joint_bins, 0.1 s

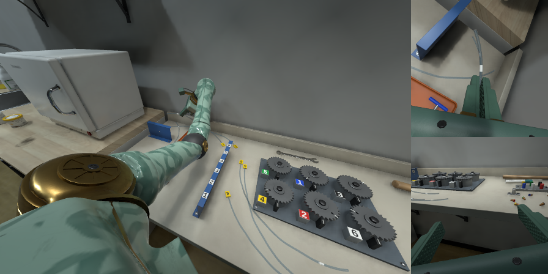R joints -28 39 41 106 -64 75 -119, 375 -420 59, 71 70 -7, 70 -69 19, 110. L joints 70 22 32 60 76 124 39, 477 681 116, -32 61 -72, 67 68 29, 3. Torso joints 251. Base. Head 52 36. Camera 157 69 451, 50 64 -59, 79 -62 0

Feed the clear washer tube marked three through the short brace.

128 128 128 128 128 128 128 255 135 124 126 129 116 133 117 0 128 128 128 128 128 128
